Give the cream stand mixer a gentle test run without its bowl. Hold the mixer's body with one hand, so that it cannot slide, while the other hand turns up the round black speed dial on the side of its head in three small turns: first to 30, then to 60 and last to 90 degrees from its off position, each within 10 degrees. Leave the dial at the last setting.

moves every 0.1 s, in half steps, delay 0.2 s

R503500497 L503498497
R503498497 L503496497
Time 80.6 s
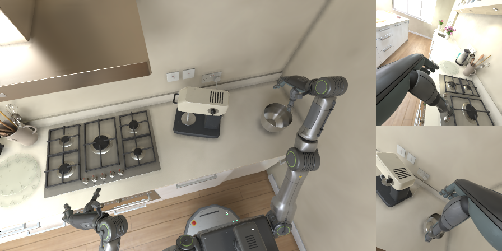C563 R618688384500600500475500597114t518487647i525624648m505625649r485625645l467623622e630701310 L391722271462560570587498549114t518513647i525376648m505376649r485375645l467377622e425737176

R503492497e499492502 L503488497e502488501
R504482495e499484504 L504478498e502478501
R505470497e499472504 L504468498e499468502
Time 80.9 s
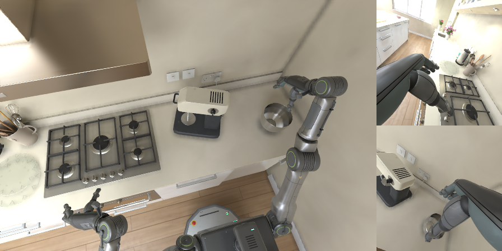C563 R618688384500600500475500597114t518487647i525624648m505625649r485625645l467623622e630701310 L391722271462560570587498549114t518513647i525376648m505376649r485375645l467377622e425737176

R504460498e499462504 L504458498e499460502
R504450498e498450499 L503448497e503448500
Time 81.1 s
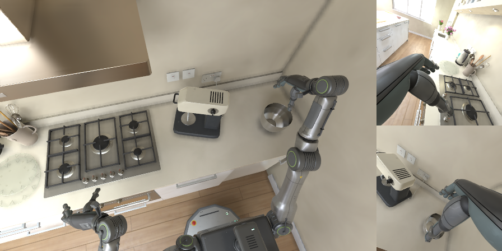C563 R618686383500600500475500597114t518487647i525624648m505625649r485625645l467623622e630700310 L391720271462560570587498549114t518513647i525376648m505376649r485375645l467377622e425735176

R504440498e498444496 L503438497e510436498
R503430497e499440494 L503430497e518424494
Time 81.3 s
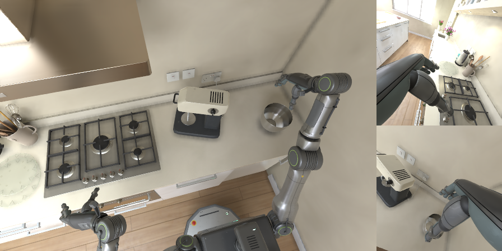C563 R618683384500600500475500597114t518487647i525624648m505625649r485625645l467623622e630697310 L391717271462560570587498549114t518513647i525376648m505376649r485375645l467377622e425732176

R504432498e500442497 L504432498e515428497
R504434498e498444499 L504434498e510434498
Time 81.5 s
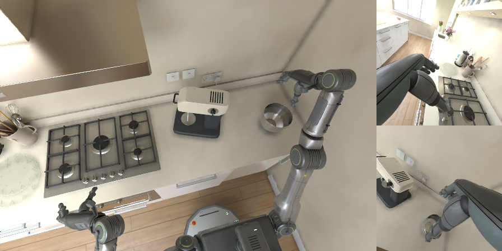C563 R618678383500600500475500597114t518487647i525624648m505625649r485625645l467623622e630692309 L391711271462560570587498549114t518513647i525376648m505376649r485375645l467377622e426727176

R504440501e499446502 L504440498e502442501
R503442500e499446502 L501444498e499446502
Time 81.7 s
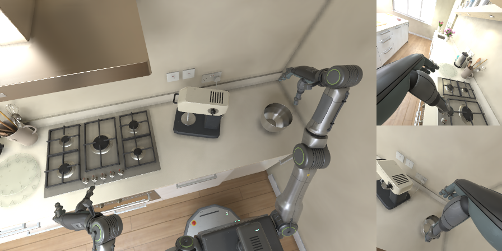C563 R618672383500600501475499597114t518487647i525624648m505625649r485625645l467623622e630686309 L391705271462560570587498549114t518513647i525376648m505376649r485375645l467377622e427720175

R503440500e499446502 L503442497e502442501
R503438500e499446502 L503440497e503440500
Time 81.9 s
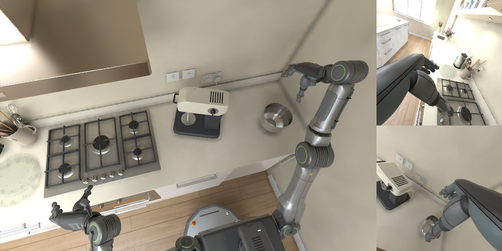C563 R618667383500600502475499597114t518487647i525624648m505625649r485625645l467623622e630681309 L391700271462560570587498549114t518513647i525376648m505376649r485375645l467377622e428715175

R504438498e499446502 L505438497e504440501
R504438498e499446502 L505440497e502442501
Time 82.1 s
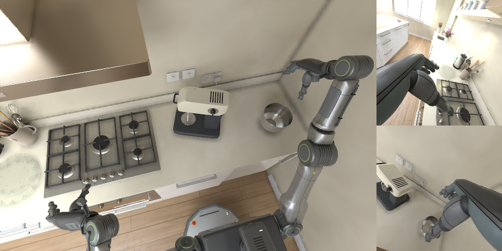C563 R618662383500600501475499597114t518487647i525624648m505625649r485625645l467623622e630676309 L391696271462560570587498549114t518513647i525376648m505376649r485375645l467377622e427710175

R504440498e499446502 L504440498e502442501
R503440500e499446502 L501442498e502442501
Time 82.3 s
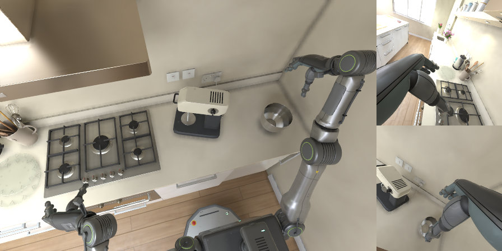C563 R618657383500600502475498597114t518487647i525624648m505625649r485625645l467623622e630671309 L391690271462560570587498549114t518513647i525376648m505376649r485375645l467377622e428705175

R503442500e499446502 L501442498e500442503
R503442500e499446502 L503442497e499444502
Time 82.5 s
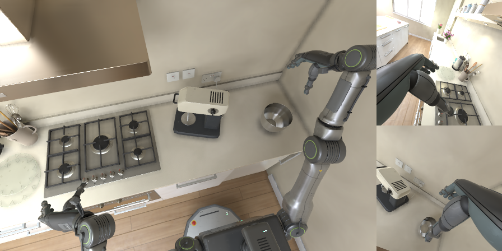C563 R618652383500600502475498597114t518487647i525624648m505625649r485625645l467623622e630666309 L391685271462560570587498549114t518513647i525376648m505376649r485375645l467377622e428700175

R506440499e499446502 L505440497e502442501
R506440499e499446502 L505442497e502444501
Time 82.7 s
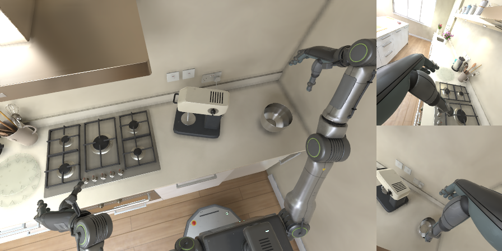C563 R618647383500600501475499597114t518487647i525624648m505625649r485625645l467623622e630661309 L391680271462560570587498549114t518513647i525376648m505376649r485375645l467377622e427695175

R506440499e499446502 L504442498e502442501
R504440498e499446502 L503440497e503440500
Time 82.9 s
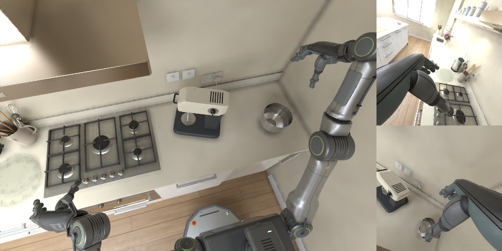C563 R618642383500600501475499597114t518487647i525624648m505625649r485625645l467623622e630656309 L391676271462560570587498549114t518513647i525376648m505376649r485375645l467377622e427690175

R504440498e499446502 L503438497e504440501
R504440498e499446502 L503440497e502442501
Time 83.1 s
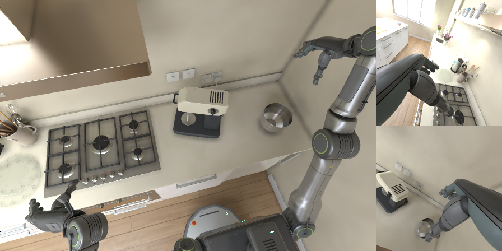C563 R618637383500600501475499597114t518487647i525624648m505625649r485625645l467623622e630651309 L391671271462560570587498549114t518513647i525376648m505376649r485375645l467377622e427685175

R504440498e499446502 L504442498e500444503
R504444498e499446504 L504446498e495448503
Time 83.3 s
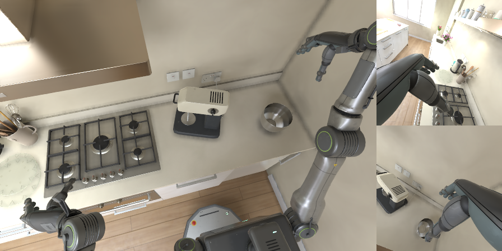C563 R618632383500600501475499597114t518487647i525624648m505625649r485625645l467623622e630646309 L391665271462560570587498549114t518513647i525376648m505376649r485375645l467377622e427680175

R504452498e498450509 L504452498e486456507
R504462498e499460510 L503460497e486468507
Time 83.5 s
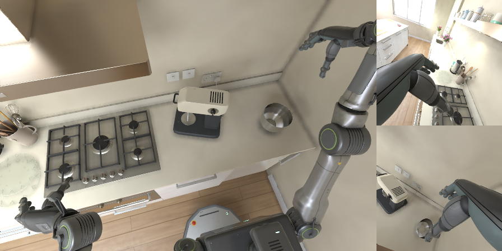C563 R618627383500600501475499597114t518487647i525624648m505625649r485625645l467623622e630641309 L391661271462560570587498549114t518513647i525376648m505376649r485375645l467377622e427675175

R504474498e499474507 L504472498e491476505
R503486497 L503484497e499484502
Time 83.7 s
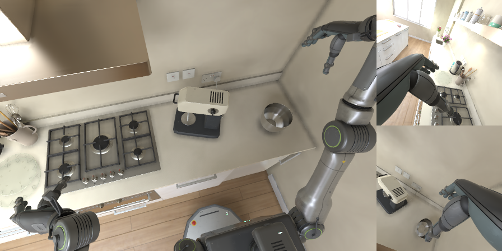C563 R618623383500600500475500597114t518487647i525624648m505625649r485625645l467623622e630637309 L391657271462560570587498549114t518513647i525376648m505376649r485375645l467377622e426671176

hold
hold
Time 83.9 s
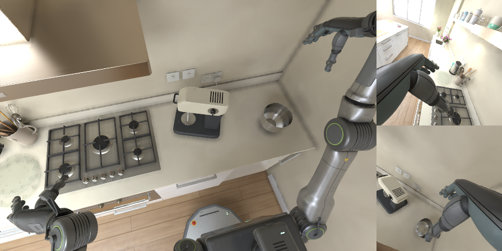C563 R618621384500600500475500597114t518487647i525624648m505625649r485625645l467623622e630634310 L391655271462560570587498549114t518513647i525376648m505376649r485375645l467377622e425669176

hold
hold
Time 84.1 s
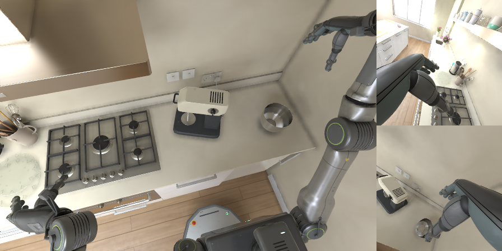C563 R618620384500600500475500597114t518487647i525624648m505625649r485625645l467623622e630633310 L391654271462560570587498549114t518513647i525376648m505376649r485375645l467377622e425669176

hold
hold
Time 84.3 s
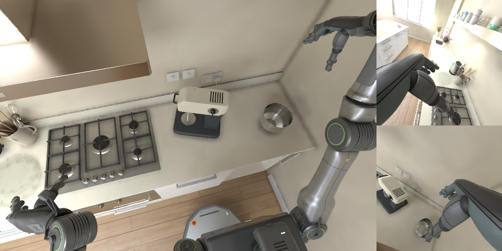C563 R618620384500600500475500597114t518487647i525624648m505625649r485625645l467623622e630633309 L391654271462560570587498549114t518513647i525376648m505376649r485375645l467377622e425669176

L503496500
L505498507500504503500
L507498519501508508500
L513500534500514513500
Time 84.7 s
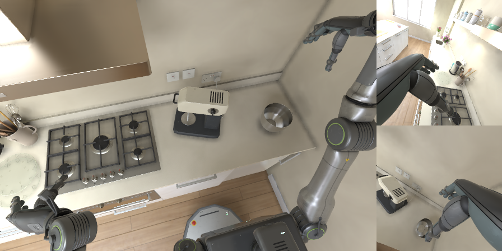C563 R618620384500600500475500597114t518487647i525624648m505625649r485625645l467623622e630633309 L391654271462560570587498549114t518513647i525376648m505376649r485375645l467377622e425669176

L516502552499518517500
L523506566498524522500
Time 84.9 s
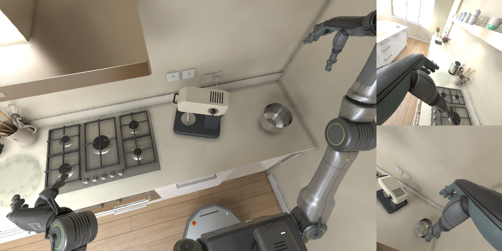C563 R618620384500600500475500597114t518487647i525624648m505625649r485625645l467623622e630633309 L391654272462560571588499548114t518513647i525376648m505376649r485375645l467377622e425669177

L531510578500530526500
L542516587500538528500
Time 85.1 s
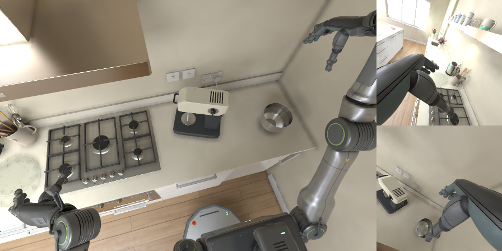C563 R618620384500600500475500597114t518487647i525624648m505625649r485625645l467623622e630633309 L392654277463558572590503543114t518513647i525376648m505376649r485375645l467377622e425668177

L553522596498542530500
L564530598498546530500
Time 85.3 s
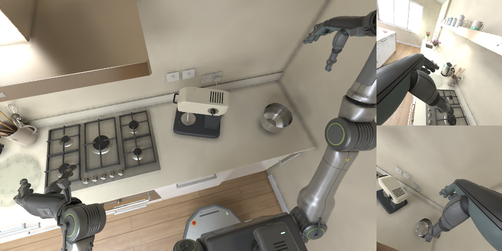C563 R618620384500600500475500597114t518487647i525624648m505625649r485625645l467623622e630633309 L394655283465556575593510536114t518513647i525376648m505375649r485375645l467377622e425667178

L577538598496550530500
L589544593495554527500
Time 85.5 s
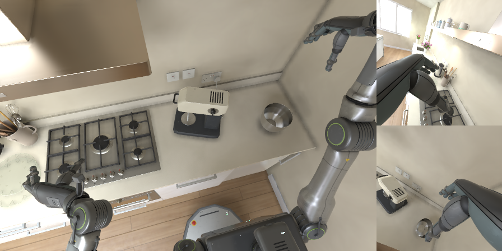C563 R618620384500600500475500597114t518487647i525624648m505625649r485625645l467623622e630633309 L398657292469554578595519525114t518513647i525376648m505375649r485375645l467377622e424668180

L596550585494556526500
L600556573494554523500
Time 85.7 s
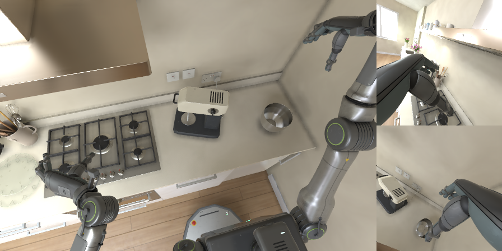C563 R618620384500600500475500597114t518487647i525624648m505625649r485625645l467623622e630633309 L404660301475552581595528511114t518513647i525376648m505375649r485375645l467377622e424667181

L602560562493552520500
L600558549495550519500
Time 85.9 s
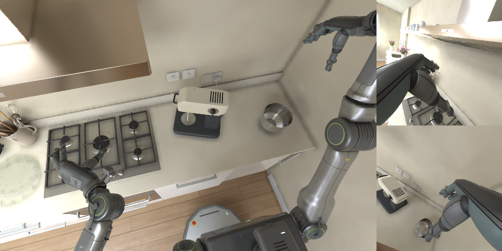C563 R618620384500600500475500597114t518487647i525624648m505625649r485625645l467623622e630633309 L412665309484553584593535495114t518513647i525376648m505375649r485375645l467377622e423667182

L593554536494546516500
L580548525495538512500
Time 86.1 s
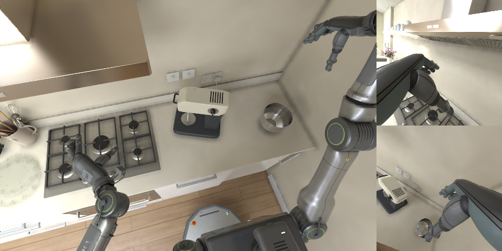C563 R618620384500600500475500597114t518487647i525624648m505625649r485625645l467623622e630633309 L421670315493554584589541480114t518513647i525376648m505375649r485375645l467377622e422668184

L565540515495530509500
L550528508496522505500
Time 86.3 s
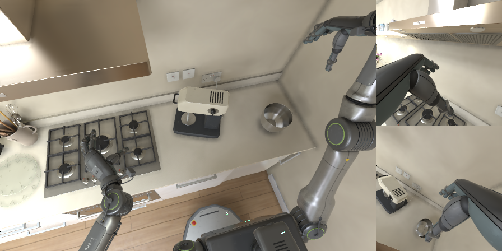C563 R618620384500600500475500597114t518487647i525624648m505625649r485625645l467623622e630633309 L429675319502555583583546468114t518513647i525376648m505375649r485375645l467377622e421669185

L534516503497516503500
hold
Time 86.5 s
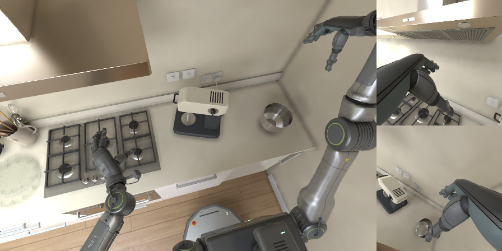C563 R618620384500600500475500597114t518487647i525624648m505625649r485625645l467623622e630633309 L435679321508557582578547459114t518513647i525376648m505375649r485375645l467377622e421669186

hold
hold
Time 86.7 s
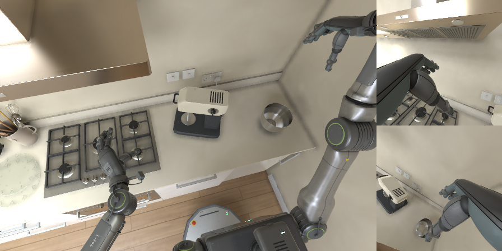C563 R618620384500600500475500597114t518487647i525624648m505625649r485625645l467623622e630633309 L439681322512558581575548455114t518513647i525376648m505375649r485375645l467377622e421669186

L501498496
hold
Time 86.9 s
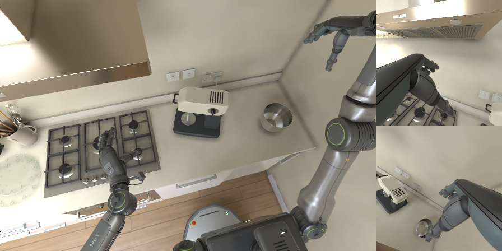C563 R618620384500600500475500597114t518487647i525624648m505625649r485625645l467623622e630633309 L440681322513558580574548453114t518513647i525376648m505375649r485375645l467377622e420670187

hold
L504500495
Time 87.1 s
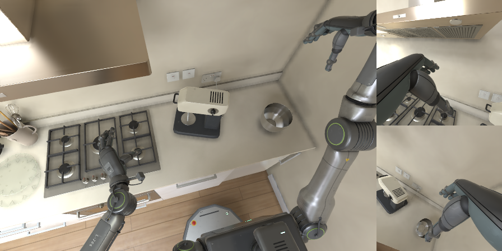C563 R618620384500600500475500597114t518487647i525624648m505625649r485625645l467623622e630633309 L440682322513558580574548453114t518513647i525376648m505375649r485375645l467377622e420670187

L507502495497502500500
L512506495496504502500
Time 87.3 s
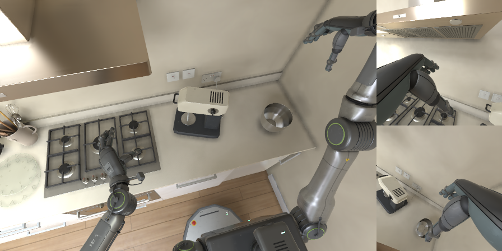C563 R618620384500600500475500597114t518487647i525624648m505625649r485625645l467623622e630633309 L440682322513558580574548453114t518513647i525376648m505375649r485375645l467377622e420670187

L516510493492506504500
L522514492489508504500
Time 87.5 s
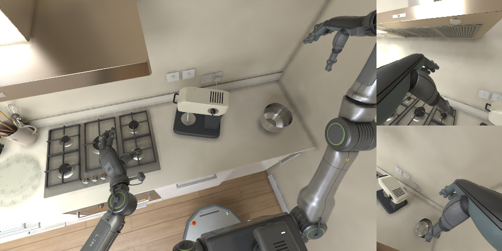C563 R618620384500600500475500597114t518487647i525624648m505625649r485625645l467623622e630633309 L440682322514559580574548452114t518513647i525376648m505375649r485375645l467377622e420670187

L526516491486510504500
L532518490485514503500
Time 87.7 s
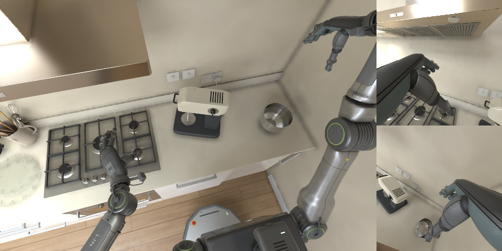C563 R618620384500600500475500597114t518487647i525624648m505625649r485625645l467623622e630633309 L441683321514561578573547450114t518513647i525376648m505375649r485375645l467377622e420669186

L539520488485516503500
L543522486483520504500
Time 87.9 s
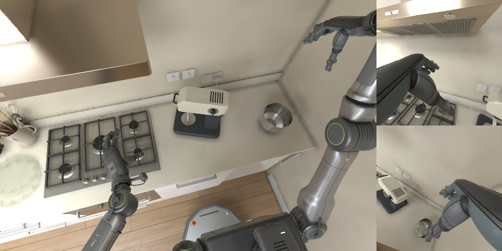C563 R618620384500600500475500597114t518487647i525624648m505625649r485625645l467623622e630633309 L443685321516564575571546446114t518513647i525376648m505375649r485375645l467377622e421668186

L547522484483522504500
L551522483483524504500
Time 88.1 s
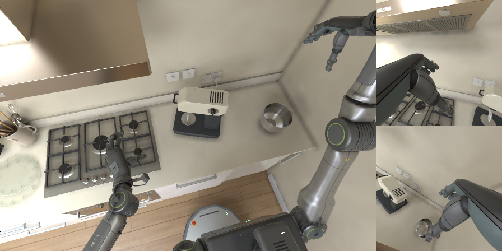C563 R618620384500600500475500597114t518487647i525624648m505625649r485625645l467623622e630633309 L447687320519568571567544440114t518513647i525376648m505375649r485375645l467377622e422667186

L555518481483526504500
L559516482485528503500
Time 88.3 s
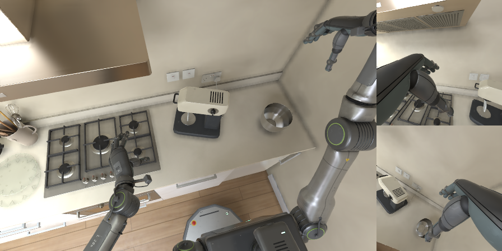C563 R618620384500600500475500597114t518487647i525624648m505625649r485625645l467623622e630633309 L451690319523572566563541434114t518513647i525376648m505375649r485375645l467377622e423666185

L563510480487528503500
L565506481490530502500
